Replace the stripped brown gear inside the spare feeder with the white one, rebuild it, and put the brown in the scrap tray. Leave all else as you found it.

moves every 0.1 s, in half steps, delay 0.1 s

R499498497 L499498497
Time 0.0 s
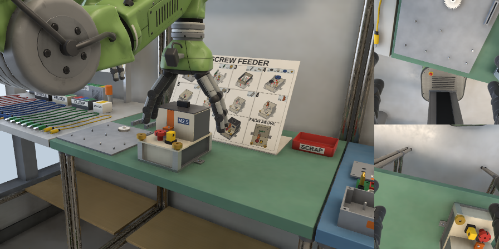C517 R503542391500600500404500528126t518426647i518574647m482574647r482426647e464506330 L435534480500600500596500472126t518574647i518426647m482426647r482574647e399489414

R499504497 L499504497
R498518499e501520503 L499518497e499518502
R498532499e501536503 L497532497e499534502
R498538499e501540503 L498538499e499540502
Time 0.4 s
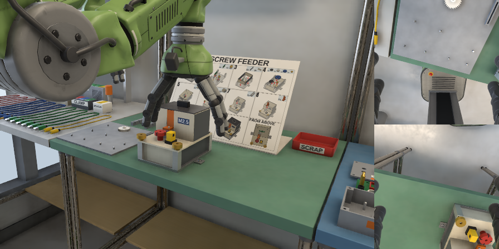C517 R503545391500600500404500528126t518426647i518574647m482574647r482426647e464508330 L435537480500600500596500472126t518574647i518426647m482426647r482574647e399490414

R498530499e501532503 L498528499e501532503
R499516497 L498514499
hold
hold
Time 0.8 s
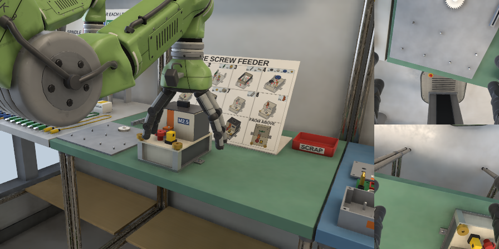C517 R503550391500600500404500528126t518426647i518574647m482574647r482426647e464514330 L435542480500600500596500472126t518574647i518426647m482426647r482574647e399497414

hold
hold
R478512513500488500500t500502500i500498500m500498500r500502500 L491504473500480500500t500498500i500502500m500502500r500498500
R453524527500472500500t500508500i500492500m500492500r500508500 L484508447500458500500t500492500i500508500m500508500r500492500
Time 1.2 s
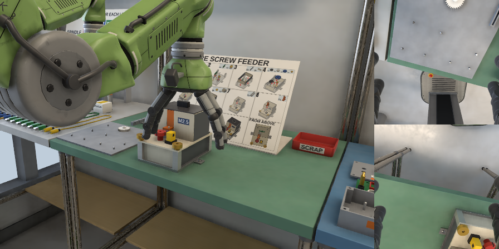C517 R503550391500600500404500528126t518426647i518574647m482574647r482426647e464514330 L435542480500600500596500473126t518574647i518426647m482426647r482574647e399497414

R422532531500456500500t500512500i500488500m500488500r500512500 L475514420500436500500t500488500i500512500m500512500r500488500
R399534524500446500500t500511500i500489500m500489500r500511500 L469516401500418500500t500489500i500511500m500511500r500489500
R383526503502442501500t500508499i500490499m500490499r500511499 L464520386500408500500t500491500i500511500m500511500r500489500
R377512480502442501500t500506500i500489500m500489500r500511500 L463520383498404499500t500494500i500511500m500511500r500489500
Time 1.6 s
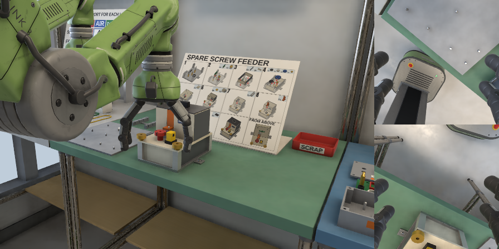C517 R486557397500600499400500495106t518439647i518561647m482561647r482439647e463518328 L430545463501600501597499523107t518561647i518438647m482439647r482561647e394507401

R383500460502446501500t500505500i500489500m500489500r500511500 L465520384496404500500t500496500i500511500m500511500r500489500
R393492449501454503500t500506500i500488500m500488500r500512500 L466522385496404500500t500495500i500511500m500511500r500489500
R419490455501466503500t500507500i500489500m500489500r500511500 L466522385497406501500t500493500i500511500m500511500r500489500
R444492466499476502500t500508500i500489500m500489500r500511500 L466522385497406501500t500492500i500511500m500511500r500489500
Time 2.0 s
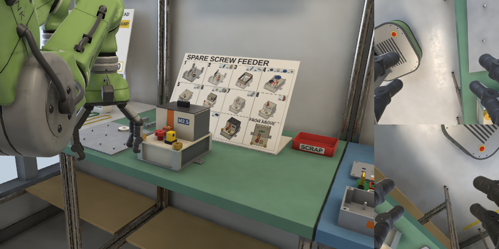C517 R462557389501600500409501459086t518446647i518548647m482548647r482452647e463519317 L422549438501600501560498580088t518555647i518451647m482451647r482549647e384515381

R472496483t500508500i500495500m500495500r500505500 L465522389497404501500t500492500i500505500m500505500r500495500
R489498494t500509500i500495500m500495500r500505500 L465522389496404500500t500491500i500505500m500505500r500495500
Rt500509500 L467522389496408500500t500491500i500504500m500504500r500496500
Rt500501500i500492499m500492499r500508499 L468520396496414500500t500502500i500502500m500502500r500498500
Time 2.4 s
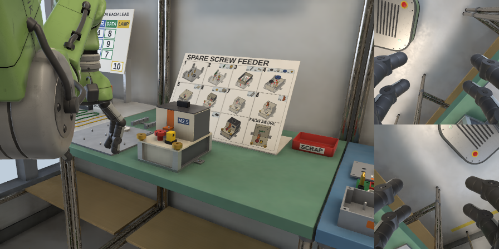C517 R457556386501600500412500453068t518456647i518540647m482540647r482460647e465518313 L415553415501600501496499600069t518544647i518459647m482459647r482541647e372519361

Rt500517497i500471493m500471493r500529493 L475516418497432501500t500490499i500520497m500520497r500480497
Rt500503500i500500499m500500499r500499500 L481512442497452501500t500498500i500501500m500501500r500499500
Ri500507501m500507501r500493501 L490508470497474501500t500495500
L497504490i500492501m500492501r500508501
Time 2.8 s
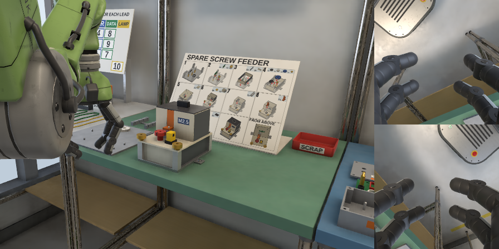C517 R457556386500600500412500453044t518466646i518526644m482526644r482474645e465518313 L410556400500600501454499589053t518538647i518469646m482469646r482531646e361522349

Li500496500m500496500r500504500
Ri500502500m500502500 Li500498500m500498500r500502500
hold
B506498495
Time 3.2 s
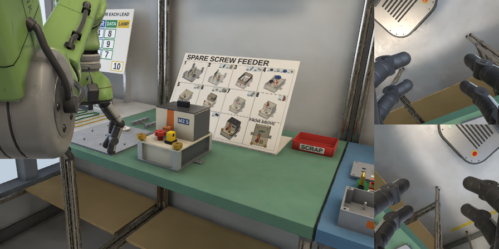C517 R457556386500600500412500453060t518462647i518538646m482538646r482462647e465518313 L410556400500600500452500588060t518538647i518462647m482462647r482537647e361522348

B518495487
B530492478
B541488470
B549485463
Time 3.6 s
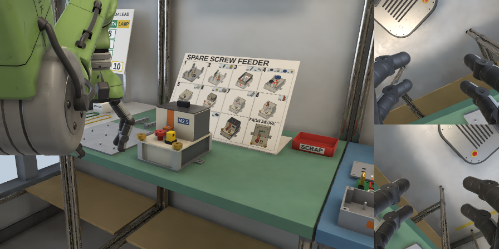C517 R464556390501600500410501457059t518462647i518538646m482538646r482462647e468518317 L418556406500600501456499590060t518538647i518462647m482462647r482538647e365522356

B554483459
B556483458
B555483459
B550485461
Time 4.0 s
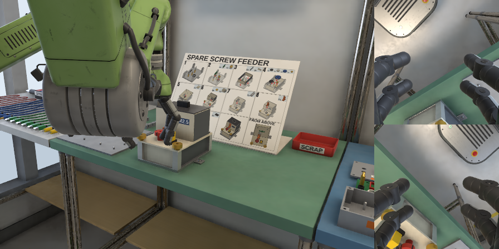C517 R486556404500600500405500468059t518462647i518538646m482538646r482462647e480518330 L443557426500600500467500595060t518538647i518462647m482462647r482538647e382522380

B543487466
B534490474
B523494483
B511497492
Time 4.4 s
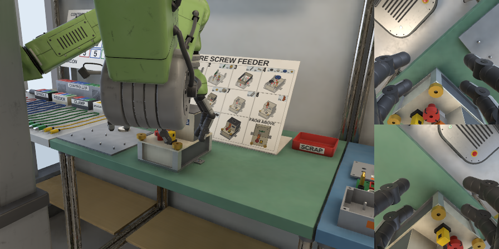C517 R504556412500600500403500477059t518462647i518538646m482538646r482462647e492518338 L462557437500600500476500597060t518538647i518462647m482462647r482538647e399522398

hold
hold
L495498496
hold
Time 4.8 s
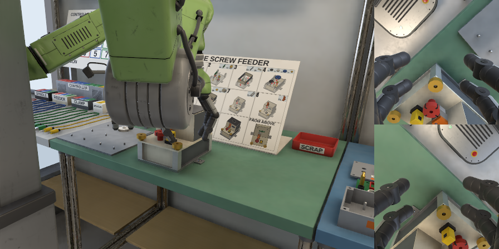C517 R504556411500600500403500477059t518462647i518538646m482538646r482462647e493518340 L463556437500600500477500597060t518538647i518462647m482462647r482538647e401522401

R505502504
hold
hold
hold
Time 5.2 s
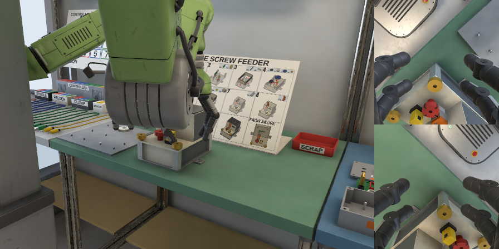C517 R505556412500600500403500477059t518462647i518538646m482538646r482462647e493518340 L463556437500600500477500597060t518538647i518462647m482462647r482538647e401522401

hold
R486506514t500502500i500498500m500498500r500502500 L513508500t500497500i500502500m500502500r500498500
R477516532t500508500i500492500m500492500r500508500e508506524 L530518505t500492500i500508500m500508500r500492500e522510515
R477528538t500505500i500496500m500496500r500504500e509510527 L536530507t500498500i500502500m500502500r500498500e520508514
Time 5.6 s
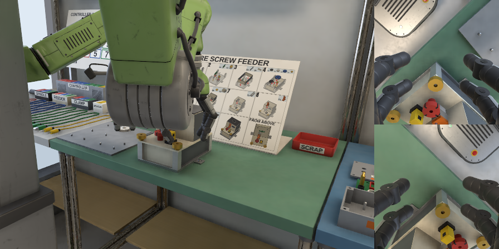C517 R503557414500600500403500477058t518463647i518537646m482537646r482463647e494518341 L465558437500600500477500597058t518537647i518463647m482463647r482537647e402522401

R481536533t500512498i500483497m500483497r500517497 L528536504t500488497i500518496m500518496r500482496
R486536520t500502500i500499500m500499500r500502500 L515534501t500497500i500502500m500502500r500498500
R493528506t500504500i500496500m500496500r500504500 L504524500t500495500i500505500m500505500r500495500
R496516499t500512497i500485496m500485496r500516496 L499514497t500492499i500511498m500511498r500489498
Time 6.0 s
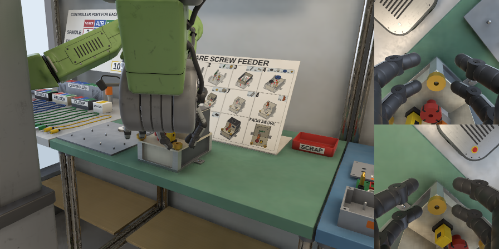C517 R500565420500600499403500477041t518472646i518528646m482528646r482472646e495522346 L470565439500600500477500597040t518528646i518472646m482472646r482528646e406526404

Rt500527489i500463484m500463484r500537484 Lt500476491i500534486m500534486r500466486
Rt500502500i500498500m500498500r500502500 Lt500495499i500507499m500507499r500493499
Rt500490504i500513505m500511504r500491503 Lt500507502i500489503m500491503r500508502
Rm500515505r500486504 Lm500488504r500510503
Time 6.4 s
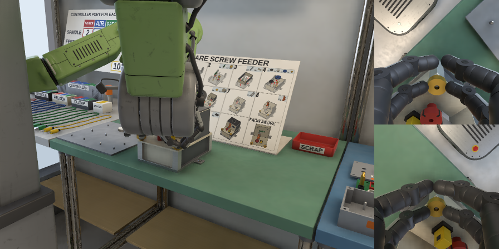C517 R500565420500600500403500477007t518486642i518509641m482515642r482484643e495522346 L470566438500600500477500597007t518515643i518491641m482482644r482520645e405526403

Rt500492502m500513503r500486504 Lm500489503r500510503
Rt500501500i500501501m500501501r500497501 Lt500501501i500498501m500499501r500501501
R498500510t500505499i500493499m500492499r500507499 Lt500496499i500507499m500509498r500492498
R496504528t500501500i500499500m500499500r500501500 Lt500500501i500499500m500502499r500498499
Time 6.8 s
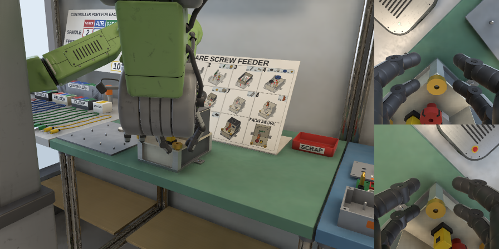C517 R499566420500600500403500477031t518476646i518524647m482526647r482472647e495523346 L470566438500600500477500597033t518525646i518476646m482474647r482526647e405526403

R506504530t500501500i500498499m500498499r500502499 L512500502500502500500t500495499i500507499m500509498r500491498
R523500517t500499500i500502500m500500501r500501500 L529502509t500501501i500498501m500498501r500501501
R532498484m500498500 L531500497t500499500m500499501r500500501
R525498445m500499500 L520498475t500501501m500497501
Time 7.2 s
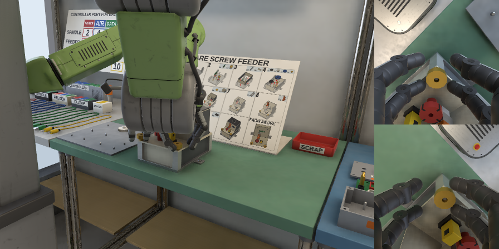C517 R503566424500600500403500477030t518477646i518523646m482527648r482475646e495523350 L474566439500600500478500598029t518523646i518478646m482478647r482522646e409527405

R492502435500500500500m500496499 L485498467m500499500r500501500
R456500453m500488497 L445498469
R446498501m500493498 L439500503
R461500547m500498500 L457502541r500489498
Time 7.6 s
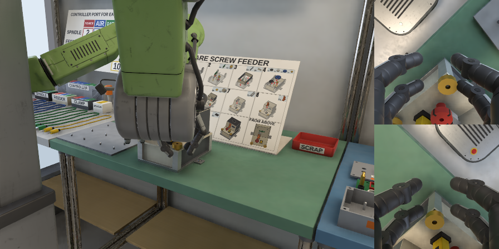C517 R497566416500600500403500478030t518477646i518523646m482523646r482475647e495523342 L467566435500600500478500598031t518523647i518476647m482477647r482529647e402526402

R501500560m500501501r500502500 L505500555
R543500546r500511498 L548502542r500498500
R556500500r500508498 L558500500
R540500451r500502500 L541498458m500510498r500501500
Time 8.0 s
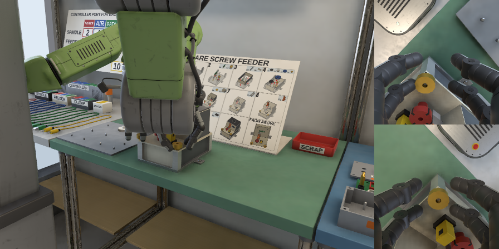C517 R502566424499600499403499478030t518477646i518523646m482525647r482477646e495523350 L473566442500600500478500598031t518523647i518476647m482472647r482523647e410526406

R496500437 L494498442500500500500
R456498452m500488498 L449496455m500502500
R445498499 L441498497
R460500549m500498500 L457502541m500499500r500490498
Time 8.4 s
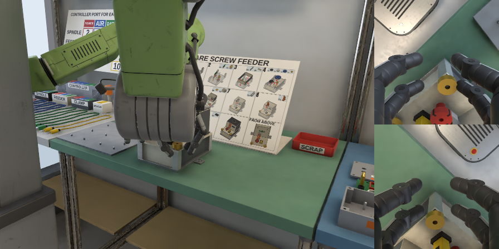C517 R498566415500600500403500477031t518477646i518523646m482524647r482477647e495523341 L469566435500600500478500598031t518523647i518476647m482477646r482532648e404526403

R502500563 L504502557r500493499
R543500546m500501500r500511498 L550502542r500498500
R554500499r500507498 L559500501m500501500
R540498451r500502499 L541498458m500510499
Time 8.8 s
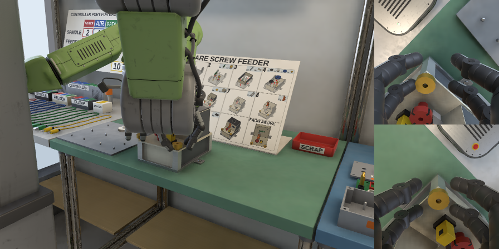C517 R502566424499600499403499478031t518477646i518523646m482525647r482477647e495523350 L473566442500600499478501598031t518523647i518476647m482472647r482523647e410526406

R498498437 L493498440
R456500452m500488498 L447496454m500502500
R442498500 L441498499
R460500549m500498499 L459502542m500499500r500490498
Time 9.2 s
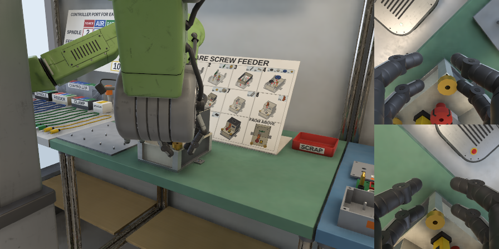C517 R498566415500600500403500477031t518477646i518523646m482524647r482477646e495523341 L469566435500600500478500598031t518523647i518476647m482477647r482532648e404526403

R502500563r500502500 L506502558r500493499
R542500548m500501500r500512498 L550502542r500498500
R556500500 L558500500
R540498451r500502500 L540498457m500510498r500501500
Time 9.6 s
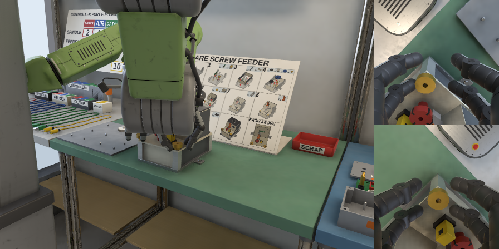C517 R501566424500600499403500478031t518477646i518523646m482523646r482476646e495523350 L472566443500600499478501598031t518523647i518476647m482469648r482523647e408526404

R496498437 L493498440m500505499
R456500452m500488498 L449496455
R445500499r500499500 L441498499m500499500
R460500549m500498500 L459502542m500499500r500490498
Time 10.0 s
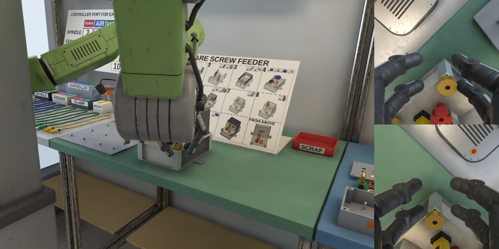C517 R497566416500600500403500477031t518477646i518523646m482523646r482475647e495523342 L467566435500600500478500598031t518523647i518476647m482477646r482529648e402526402

R502498563 L506500558r500493499
R542500548r500512498 L550502542r500498500
R556500500 L558500500
R538500450r500502499 L540498457m500510499r500501500
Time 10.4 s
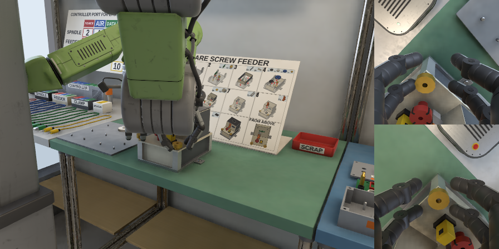C517 R501566424500600499403500478031t518477646i518523646m482523646r482476647e495524350 L472566443500600499478501598031t518523647i518476647m482469648r482523647e408526404

R496498437r500500501 L493498440
R456498452m500489498r500499500 L449496455m500502500
R445498499 L441498499
R460500549m500498500 L459502542r500490498
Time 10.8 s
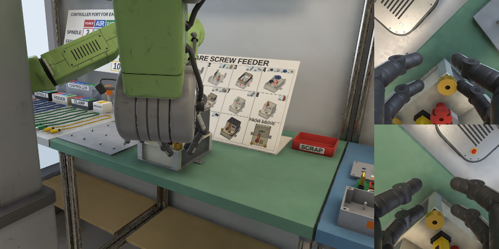C517 R497566416500600500403500477031t518477646i518523646m482523646r482475647e495523342 L467566435500600500478500598031t518523647i518476647m482477647r482529647e402526402

R502500563 L506502558r500493499
R544500548r500512498 L550502542r500498500
R556500500r500508499 L558500500
R538500450r500502500 L540498457m500509498
